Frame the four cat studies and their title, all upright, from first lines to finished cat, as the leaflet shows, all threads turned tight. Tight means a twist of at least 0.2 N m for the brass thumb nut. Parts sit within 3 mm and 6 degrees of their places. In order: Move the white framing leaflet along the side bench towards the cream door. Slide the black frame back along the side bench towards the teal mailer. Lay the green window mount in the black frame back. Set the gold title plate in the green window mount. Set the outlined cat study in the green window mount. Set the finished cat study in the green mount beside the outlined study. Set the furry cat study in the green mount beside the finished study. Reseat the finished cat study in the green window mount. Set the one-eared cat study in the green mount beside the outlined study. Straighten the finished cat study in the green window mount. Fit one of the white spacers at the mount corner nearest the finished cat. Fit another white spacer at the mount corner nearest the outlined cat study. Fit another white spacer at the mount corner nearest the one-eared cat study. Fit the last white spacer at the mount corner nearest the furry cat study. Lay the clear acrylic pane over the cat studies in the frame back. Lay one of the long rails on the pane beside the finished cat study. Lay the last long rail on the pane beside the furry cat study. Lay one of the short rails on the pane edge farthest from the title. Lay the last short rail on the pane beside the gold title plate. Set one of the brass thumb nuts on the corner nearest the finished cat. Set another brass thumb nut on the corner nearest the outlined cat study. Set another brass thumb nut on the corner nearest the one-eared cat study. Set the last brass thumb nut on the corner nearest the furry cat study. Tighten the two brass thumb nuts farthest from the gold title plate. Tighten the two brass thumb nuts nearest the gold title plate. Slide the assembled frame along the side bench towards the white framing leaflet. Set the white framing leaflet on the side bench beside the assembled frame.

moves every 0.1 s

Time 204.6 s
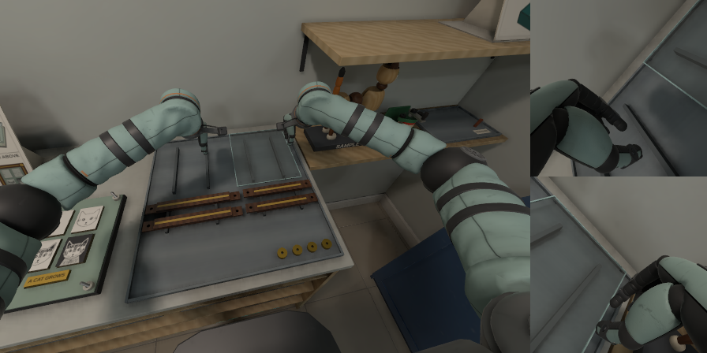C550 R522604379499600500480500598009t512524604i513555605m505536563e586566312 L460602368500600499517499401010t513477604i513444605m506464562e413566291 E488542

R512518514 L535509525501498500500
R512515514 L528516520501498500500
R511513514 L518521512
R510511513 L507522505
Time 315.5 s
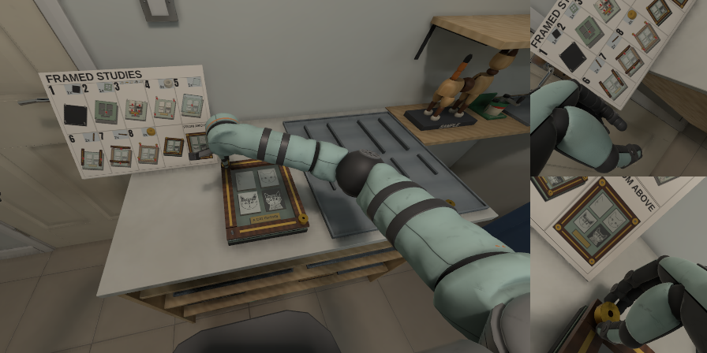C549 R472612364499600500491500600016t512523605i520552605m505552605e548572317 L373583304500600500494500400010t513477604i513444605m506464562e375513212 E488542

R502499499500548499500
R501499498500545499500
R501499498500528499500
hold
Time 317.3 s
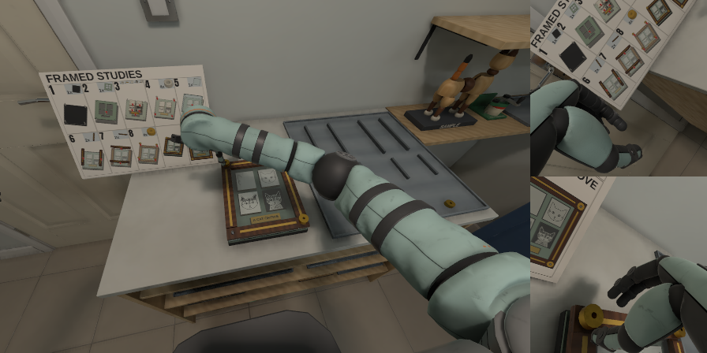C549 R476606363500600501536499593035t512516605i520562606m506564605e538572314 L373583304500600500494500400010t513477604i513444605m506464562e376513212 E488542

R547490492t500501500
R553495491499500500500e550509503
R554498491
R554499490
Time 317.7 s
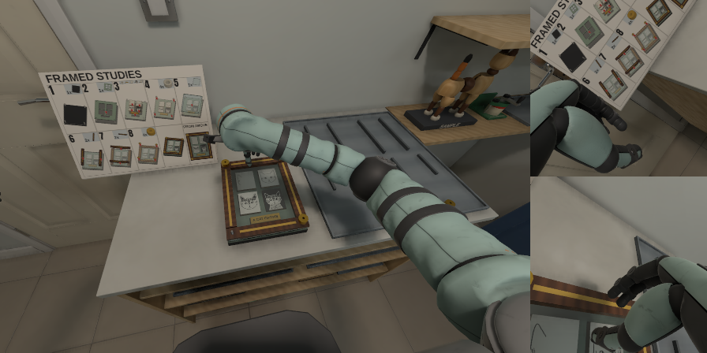C549 R497604359499600501536500593034t512516605i520562606m506562605e559576315 L373582304500600500494500400010t513477604i513444605m506464562e375513212 E488542

R554499490
R554499491
R555499491
R555499490499499500500
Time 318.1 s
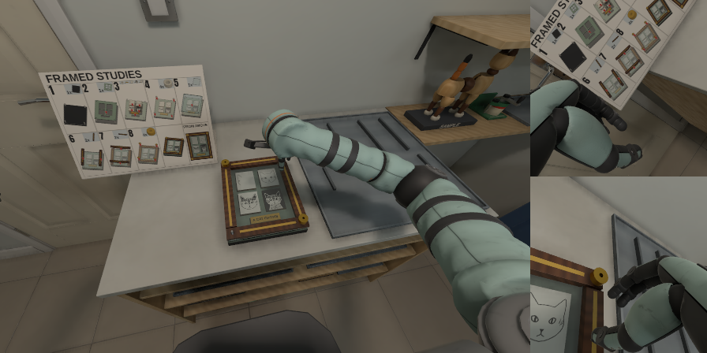C549 R517604355499600501536500593033t512516605i520562606m506562605e582577311 L372583304500600500494500400010t513477604i513444605m506464562e375513212 E488542

R555499490
R554499491
R554499491500500499500e544496471
R554499491e542495467
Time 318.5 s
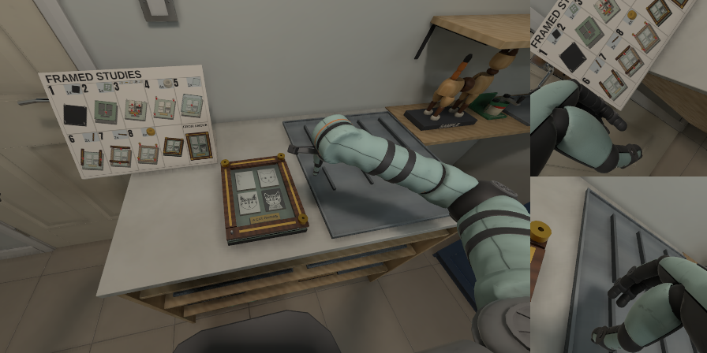C549 R543604351499600500535500594033t512516605i520562606m506562605e603575299 L372582304500600500494500400010t513477604i513444605m506464562e375513212 E488542

R553499490
R553499490
R554500491
R554499491
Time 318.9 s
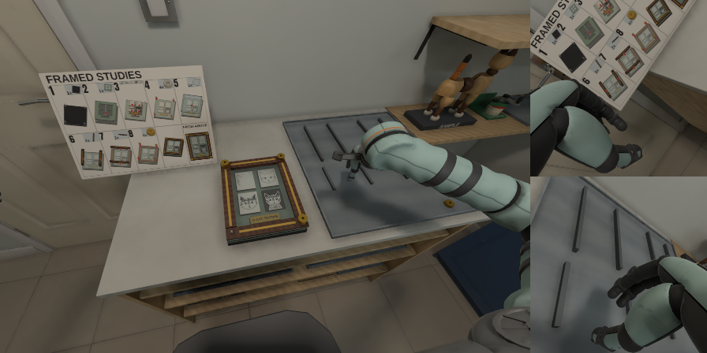C549 R566604347500600500535500594033t512516605i520562606m506562605e620568282 L372583304500600500494500400010t513477604i513444605m506464562e374513212 E488542

R553499491500500500500e528474458
R552499490e522471460
R553499490e518470460
R552499490e513480462
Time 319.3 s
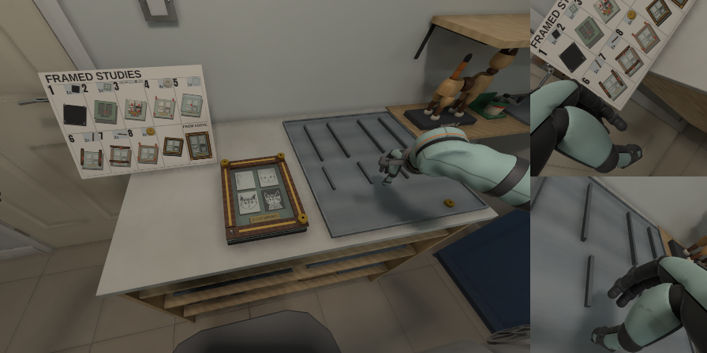C549 R589604343499600500534500594033t512516605i520562606m506562605e630555263 L372582304500600500494500400010t513477604i513444605m506464562e374513212 E488543

R552499491500499500500e510494463
R553500490e507508464
R554499490500500499500e504515468
R554499490
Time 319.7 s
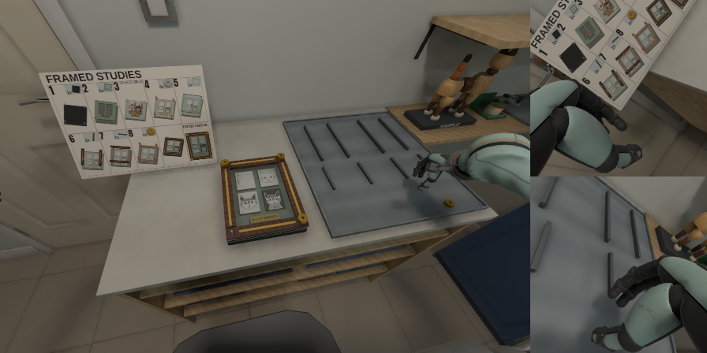C549 R612604339499600500533500594033t512516605i520562606m506562605e633557247 L372582304500600500494500400010t513477604i513444605m506464562e374513212 E488542

R553500489
R553499489
R547505491
R537514493
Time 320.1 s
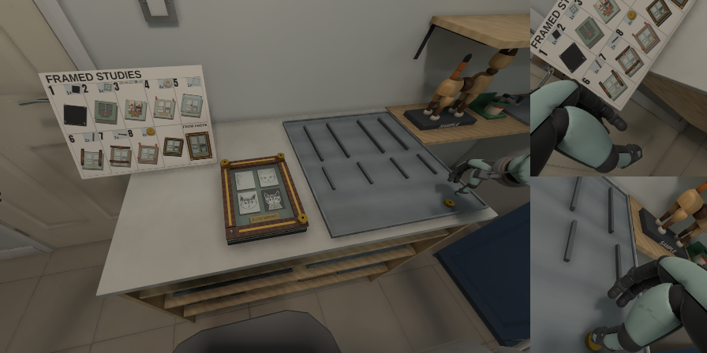C549 R634605335499600500533500594033t512516605i520562606m506562605e633562239 L372582304500600500494500400010t513477604i513444605m506464562e374513213 E488542

R524521495
R510524497
R501519499
R499508499
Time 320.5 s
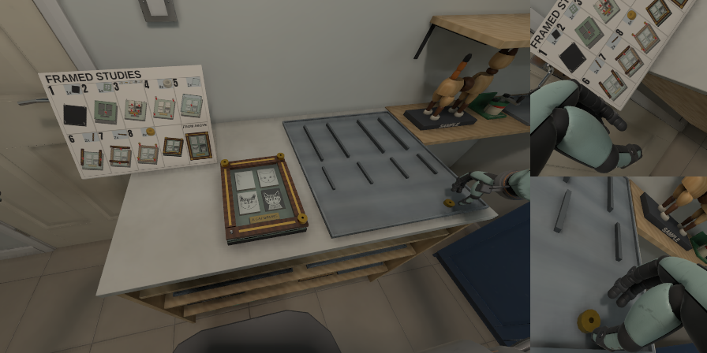C549 R641614334499600500533500594033t512516605i520562606m506562605e632567238 L372582304500600500494500400010t513477604i513444605m506464562e374513212 E488542

hold
hold
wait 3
R499498499
hold
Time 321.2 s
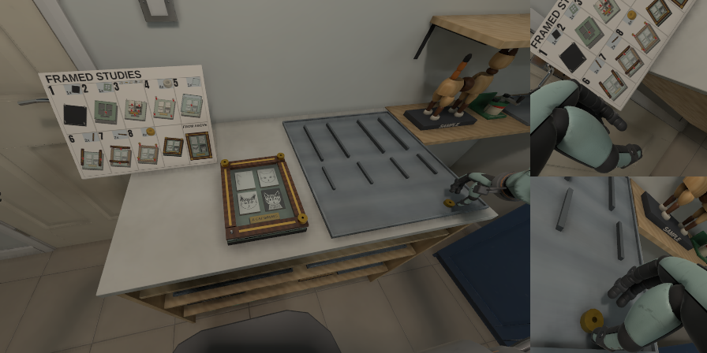C549 R640615334499600500533500594033t512516605i520562606m506562605e632567238 L372582304500600500494500400010t513477604i513444605m506464562e374513212 E488542

hold
hold
R500505500500499500500t500502500i500498500m500498500
R500511500
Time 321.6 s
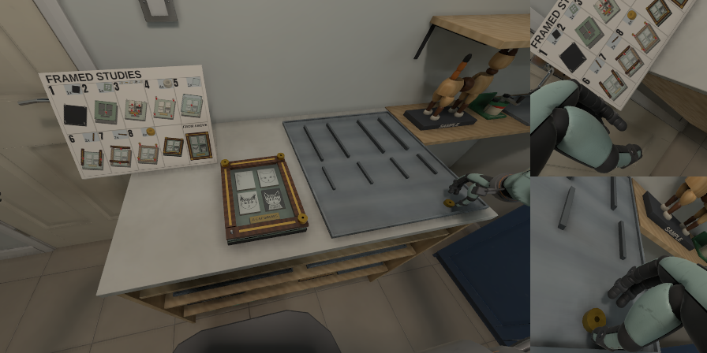C549 R641617334500600500533500595032t512517605i520562606m506562605e632568238 L372582304500600500494500400010t513477604i513444605m506464562e374513213 E488542

R500512500
R499511499
R499509499500500499500
R500506499
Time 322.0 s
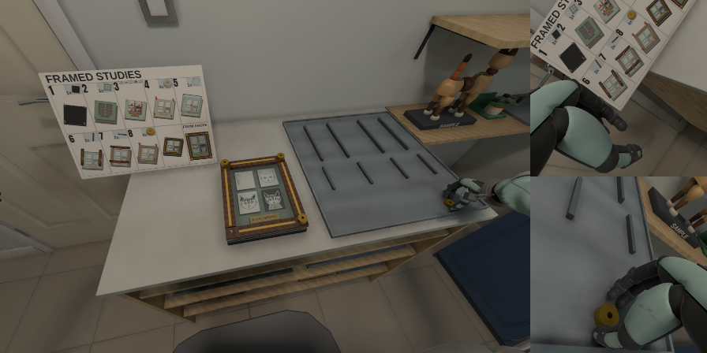C549 R640622334500600500533500595030t513518605i520561605m505561605e631571238 L372582304500600500494500400010t513477604i513444605m506464562e374513212 E488542

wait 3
Rt500500499
Rt500506500i500494500m500495500
hold
R500499499t500505500i500494500m500495500
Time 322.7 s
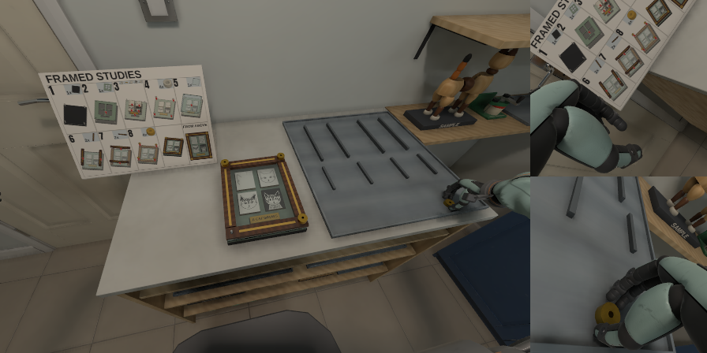C549 R640622334500600500533500595023t513521605i520557606m505557605e631571238 L372582304500600500494500400010t513477604i513444605m506464562e374513213 E488542

Rt500506500i500494500m500495500
Rt500502500i500498500m500495500
Rt500505499i499497499m500498499
Rt501512496i499495498m500496498
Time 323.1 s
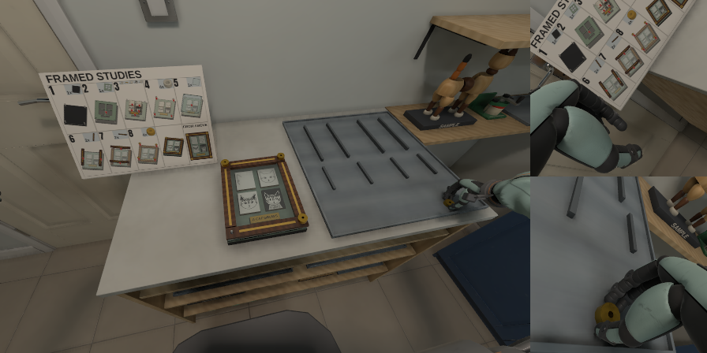C549 R640622334500600500533500595019t512522605i520554606m506554606e631571239 L372583304500600500494500400010t513477604i513444605m506464562e374513213 E488542

Rt502519493i498491497m499493496
R500493499t503521493i499490497m499492497
R500482499m499491497
R500472499t502519494i498489497
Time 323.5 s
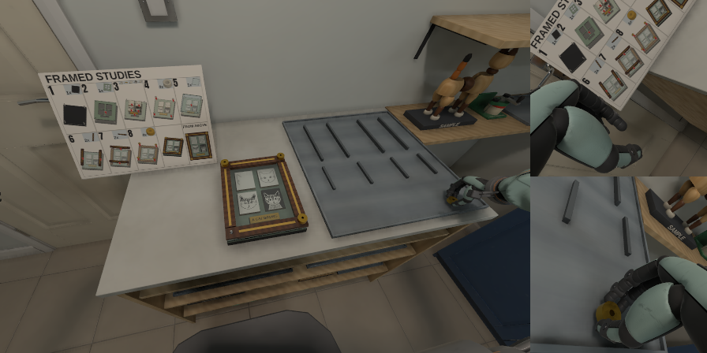C549 R640618334500600500533500595016t513525604i521554605m504554605e631569238 L372582304500600500494500400010t513477604i513444605m506464562e374513212 E488542

R499466499m500491496
R493467498500496500500
R483472496500491500500
R473480494500485500500
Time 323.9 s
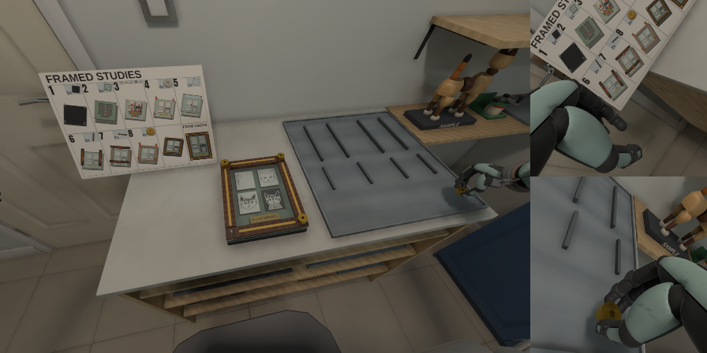C549 R637606333501600500526500596016t513525604i520553606m504554605e633562237 L372582304500600500494500400010t513477604i513444605m506464562e374513213 E488542

R465490493500480501500
R458497491500476501500e499506495
R452499491500472500500e498509499
R449499490500470500500
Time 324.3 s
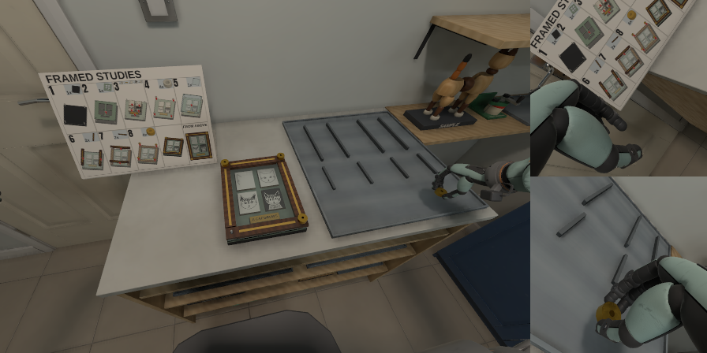C549 R619604330501600500491500600016t513525604i520553606m504554605e632564235 L372582304500600500494500400010t513477604i513444605m506464562e374513213 E488543

R448499490500470501500
R448500490500470501500
R448499490500470501500
R449499490499471501500
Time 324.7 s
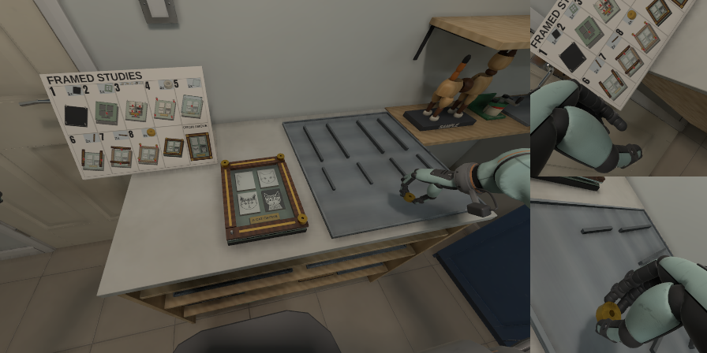C549 R594605326501600500444500583016t513525604i520553606m504554605e632565239 L372583304500600500494500400010t513477604i513444605m506464562e374514213 E488542

R449498490499471501500
R448498490500470501500t500518493
R448499490500470501500e497500531
R448499490500470501500e495502535
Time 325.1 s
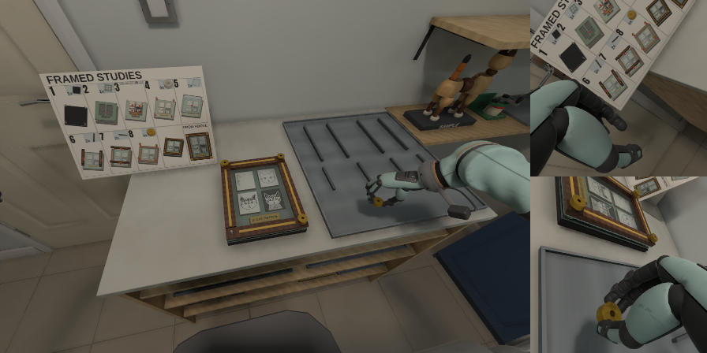C549 R571604322501600500414501551016t512525604i520553606m504554605e632563250 L372583304500600500494500400010t513477604i513444605m506464562e374513213 E488542

R448498490500470501500e492502540
R448498490500470501500e488506543
R449499490500470501500e482514546
R449498490500471501500e476520548
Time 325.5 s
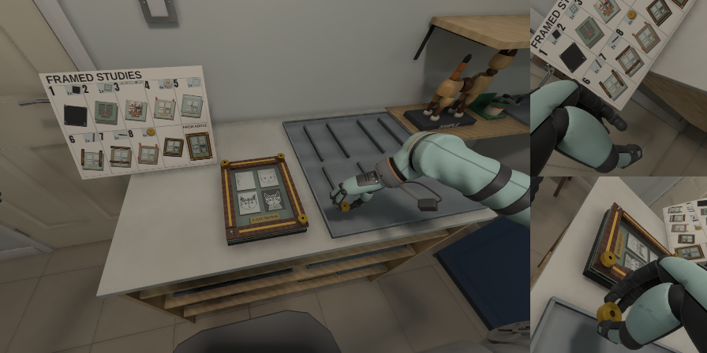C549 R549604318501600500400501509016t511525604i520553606m504554605e627566268 L372583304500600500494500400010t513477604i513444605m506464562e374513212 E488542

R448498490500471501500e469523550
R447498490500470501500e463523551
R447498490500470501500e456520550
R448498490500471500500e451516547
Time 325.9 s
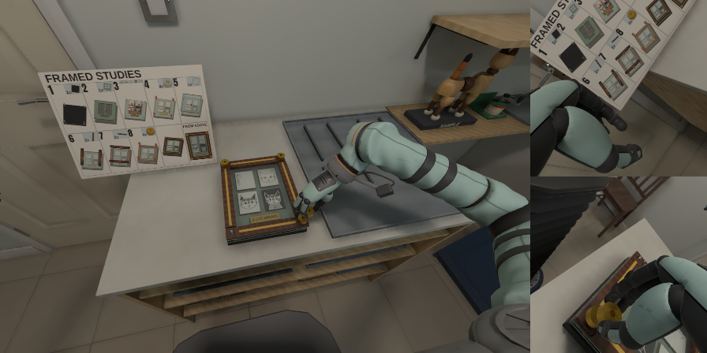C550 R526604314500600500407500464016t511525604i520553606m504554605e612575289 L372582304500600500494500400010t513477604i513444605m506464562e375513212 E488542

R449498489500471500500
R450499489500471501500
R450498490500471501500t502518494i498489496
R450498490500471501500
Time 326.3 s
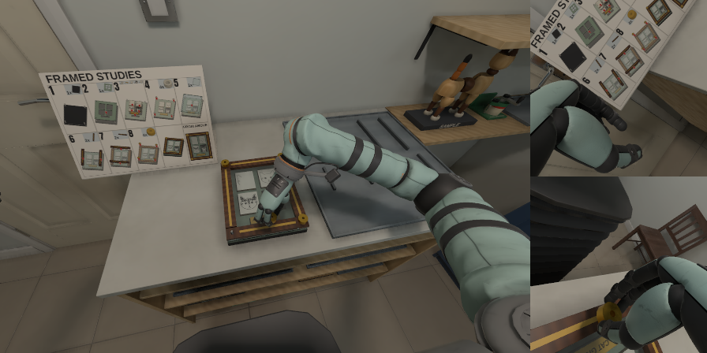C549 R507604311501600500427500431016t511525604i520553606m504554605e588578307 L372583304500600500494500400010t513477604i513444605m506464562e375513212 E488542

R451498490500472501500
R455499490501474501500e439498515
R462500491501478501500e447498509
R474505494500484501500e462501503
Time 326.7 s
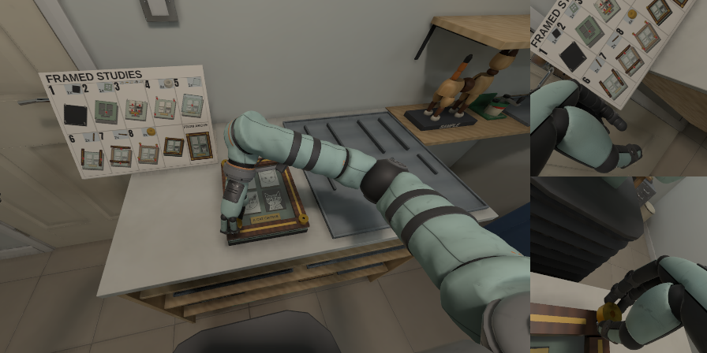C549 R485605307500600500463500407016t511525604i520553605m504554605e562576315 L373583304500600500494500400010t513477604i513444605m506464562e375512212 E488542

R486513497500491501500
R495513498
R500506498501499500500
R501500499501500500500
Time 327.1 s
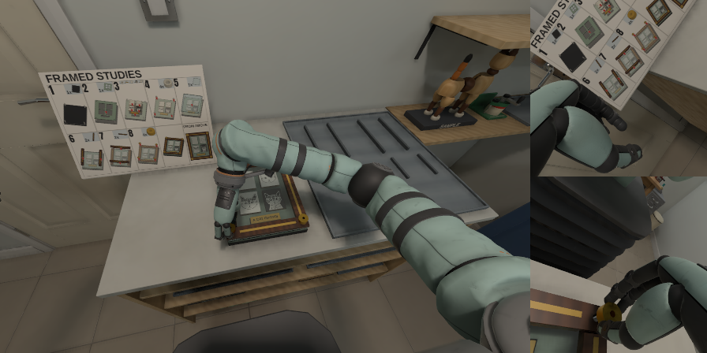C550 R482609306500600500468500405016t511525604i520553605m504554605e556579314 L373582304500600500494500400010t513477604i513444605m506464562e375512212 E488542

hold
hold
R502499499499500501500
R504501500497500501500
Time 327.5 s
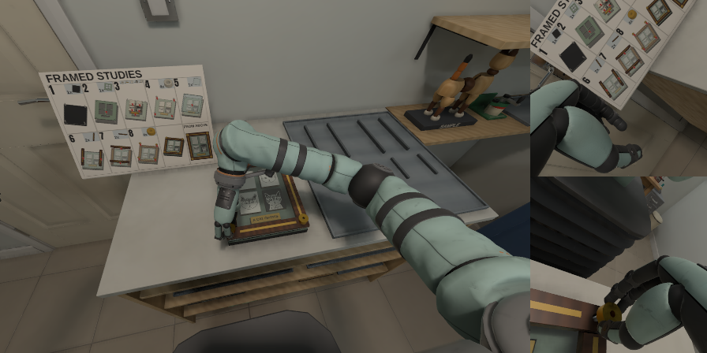C549 R482610307500600499468499405016t511525604i520553605m504554605e557579314 L373583304500600500494500400010t513477604i513444605m506464562e375512212 E488542

R504502500
R503503499499500500500
R501505499
R501505499
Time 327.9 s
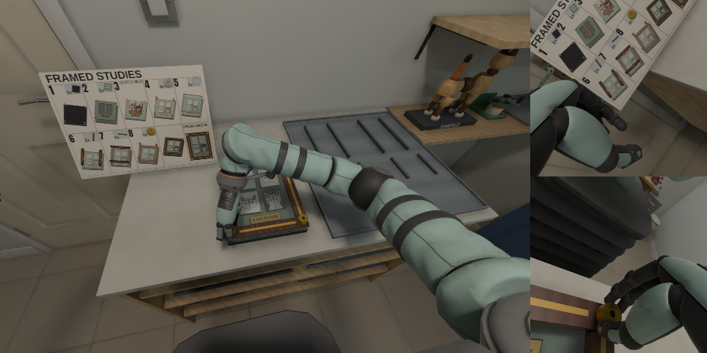C549 R483612307500600497468497405016t511525604i520553605m504554605e557580313 L373582304500600500494500400010t513477604i513444605m506464562e375512212 E488542

hold
hold
R501499500500507500500t503518494
R501499499500515500500
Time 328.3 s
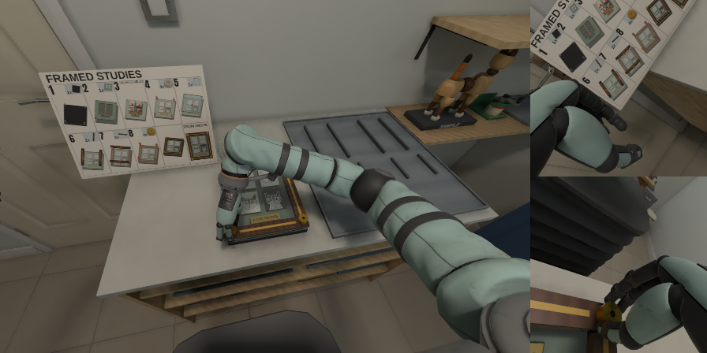C549 R483612307500600497461497408016t512524604i520553605m504554605e558581313 L373583304500600500494500400010t513477604i513444605m506464562e375513212 E488542

R501500499500528500500
R501500499500541500500e528518487
R501500499500547500500
R501500499500548500500
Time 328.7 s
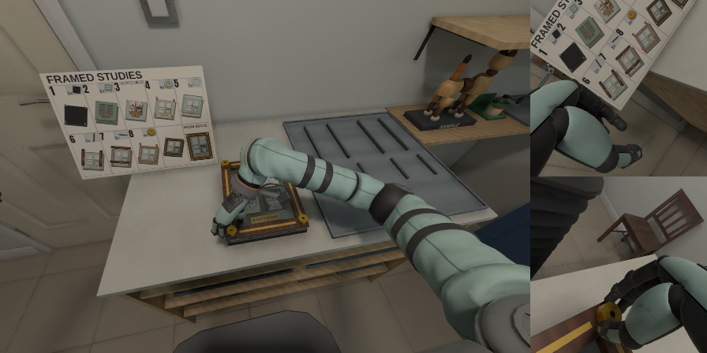C549 R483613307499600498421498439016t512524604i520553605m504553605e569587309 L372583304500600500494500400010t513477604i513444605m506464562e375513212 E488542

R501500499500548501500e524515486
R501500499500548501500e517516486
R501500498500548500500
R501500498500548500500e499513490
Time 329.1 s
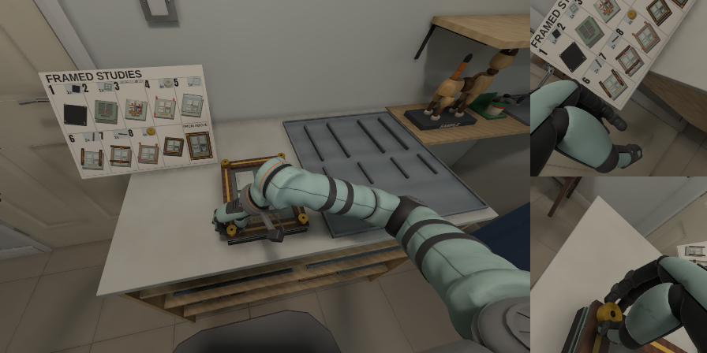C549 R483612306498600500401498516016t512524604i520553605m504554605e576592304 L372582304500600500494500400010t513477604i513444605m506464562e375513212 E488542

R501500499500548501500
R500500499500544501500
R500499499501528500500
R501499499501510500500
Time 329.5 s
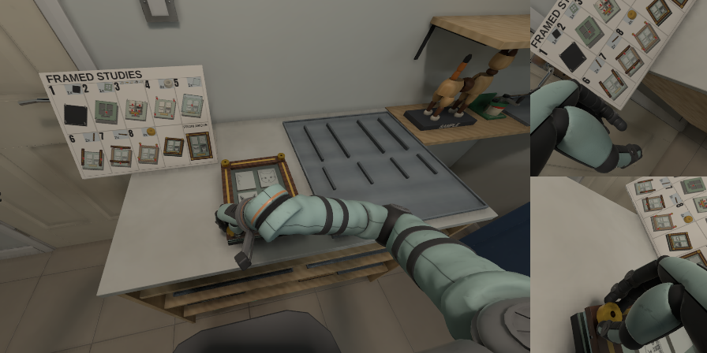C549 R482612307497600502422497562016t511524604i520553605m504554605e571597302 L372583304500600500494500400010t513477604i513444605m506464562e375513212 E488542

R501499499500502500500
hold
hold
R501500499500499500500t502514496i499492497m500494497
R501500499500498500500t501505499i500497499m500498499
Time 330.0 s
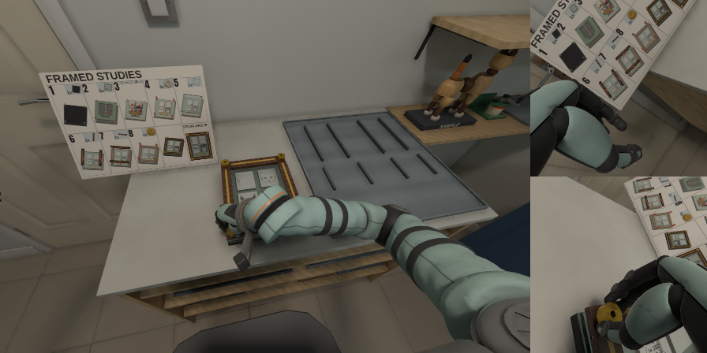C549 R482612306497600501422497563016t511524604i520553605m504554605e570597301 L372583304500600500494500400010t513477604i513444605m506464562e375513212 E488542

R501499499500498500500t500499500i500501500m500501500
R501499499500498500500t500499500i500501500m500501500
R501499499500497500500t500498500i499502500m500502500
R501497499t500498500i499502500m500502500
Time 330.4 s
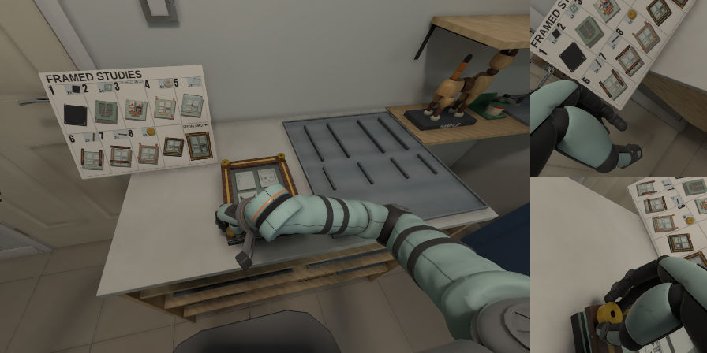C549 R482612306497600501420497560020t511522604i520554605m504555605e571597302 L372583304500600500494500400010t513477604i513444605m506464562e375513212 E488542

R501490499500502500500t500494500i500507500m500506500
R501483499500505500500t501494500i500508500m501507500e492495506
R501480499t501496500i500506500m501504500
R501482499i500502500
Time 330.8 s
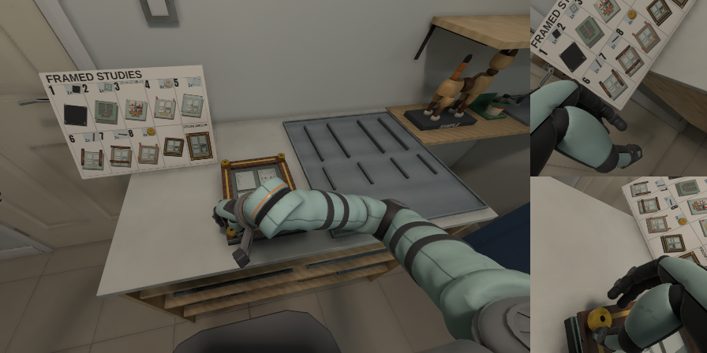C549 R482607306497600501422497563033t512517604i520562605m505562605e569594304 L372583304500600500494500400010t513477604i513444605m506464562e375513212 E488542

R501488499
hold
hold
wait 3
R502499500
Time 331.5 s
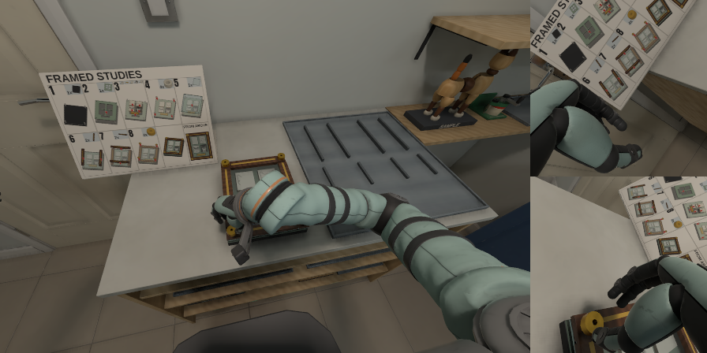C549 R482604306497600501422497563033t512517604i520562605m505562605e568592306 L372583304500600500494500400010t513477604i513444605m506464562e375513212 E488542

hold
hold
hold
R501499499 B503497500
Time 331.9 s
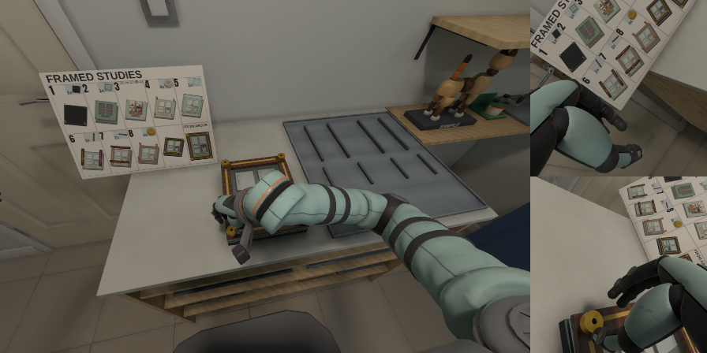C549 R483604306497600501422497563033t512517604i520562605m505562605e568592305 L372583304500600500494500400010t513477604i513444605m506464562e375513212 E488542

B509486500
B517473501
B524463501
B526460500
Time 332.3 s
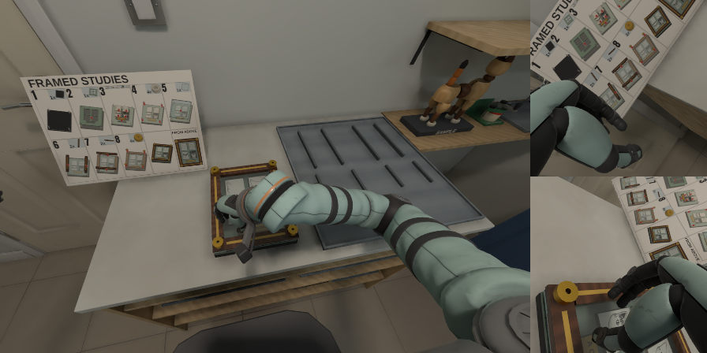C549 R484604307497600501422497563033t512517604i520562605m505562605e568593304 L374583304500600501494501400010t513477604i513444605m506464562e374513212 E488542

B523464500
B516475500
B507489500
hold
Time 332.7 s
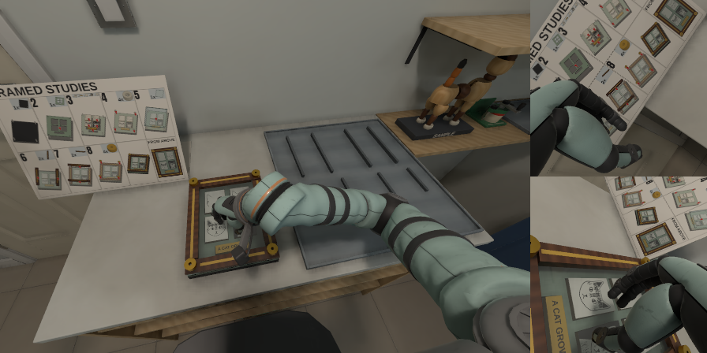C550 R482604305496600501422497563033t512517604i520562605m505562605e565592303 L372582303500600500494500400010t513477604i513444605m506464562e373512209 E488542

hold
hold
hold
hold
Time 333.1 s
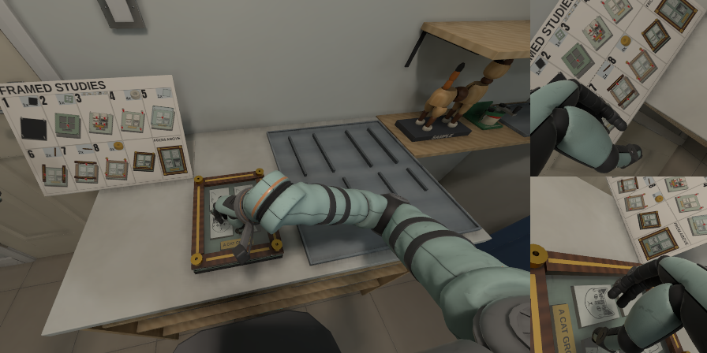C549 R483604307497600501422497563033t512517604i520562605m505562605e569593306 L373583304500600500494500400010t513477604i513444605m506464562e375513213 E488542

hold
hold
hold
hold
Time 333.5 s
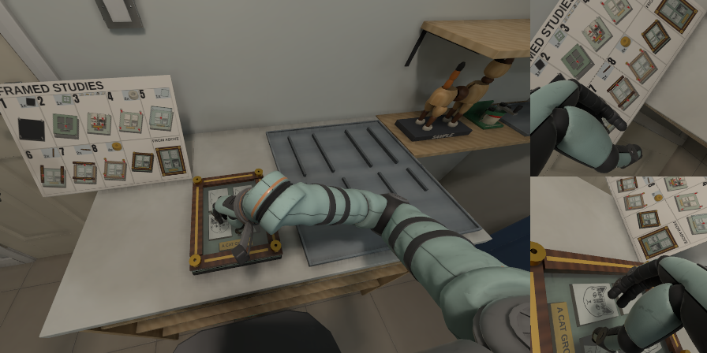C549 R483604306497600501422497563033t512517604i520562605m505562605e568592306 L372583304500600501494501400010t513477604i513444605m506464562e375513212 E488542

hold
Lt500504501i500495502m499500504
Lt500514502i501486502m499498516
Lt500522501i504477501m497476537
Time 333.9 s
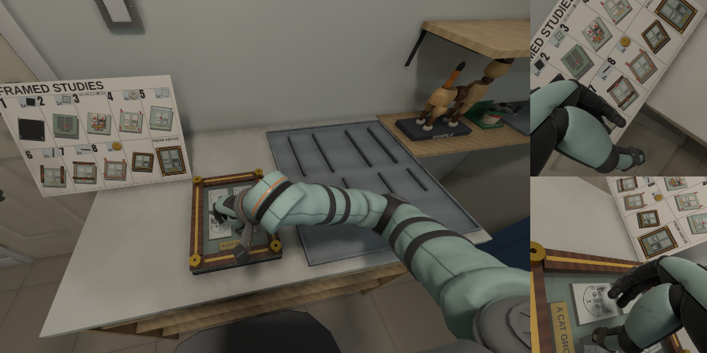C549 R483604306497600501422497563033t512517604i520562605m505562605e568592305 L372583304500600500494500400022t513485606i513435607m505464572e375513212 E488542

Lt500528498i504475498m499456538
Lt500522497i505481497m501451525
Li505489498m502471509
Li503495499m502484500
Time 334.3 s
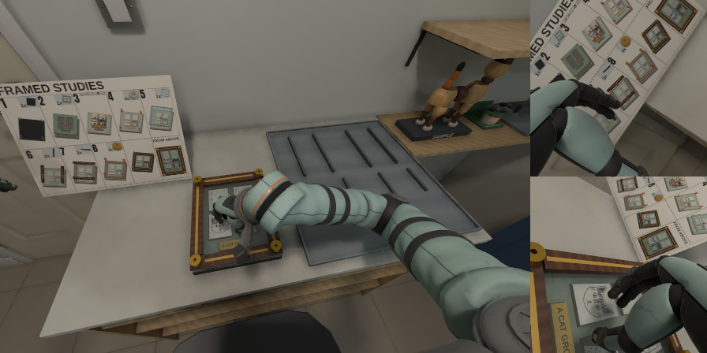C549 R483604306497600501422497563033t512517604i520562605m505562605e568592305 L372583304500600500494500400080t512509604i519412605m505416606e375513212 E488542

Lm501493499
hold
hold
L501498499500499499500m500499500
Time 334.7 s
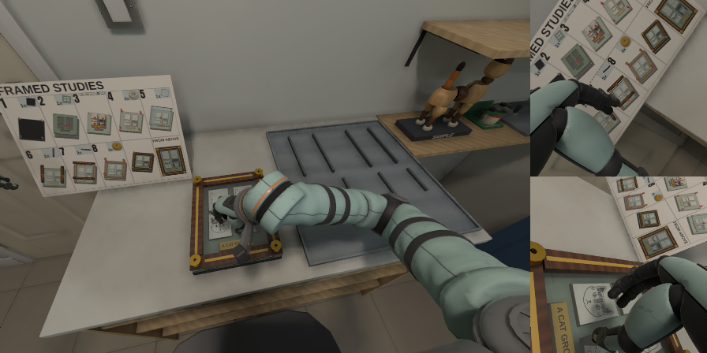C549 R483604306497600501422497563033t512517604i520562605m505562605e568592305 L372583304501600500494500400080t512510603i520411604m506411605e375513212 E488542

L503500500499497496500
L507503501498494492500e492515501
L510506502496491487500e488523502
L515509505494489483500e485530507
